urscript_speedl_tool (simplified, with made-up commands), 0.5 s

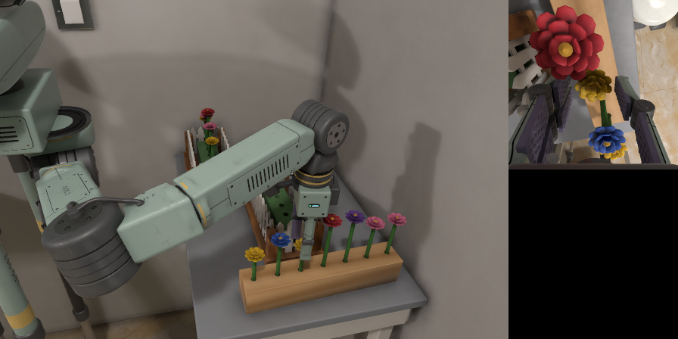R 111 519 539, 0 100 0, 1 0 -100, 45. Camera 662, 2 55 83, 100 -3 0

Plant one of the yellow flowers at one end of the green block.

speedl(in_tool([0.000, 0.000, 0.001, 0.00, 0.00, 0.00]), a=5)
rq_move(206)
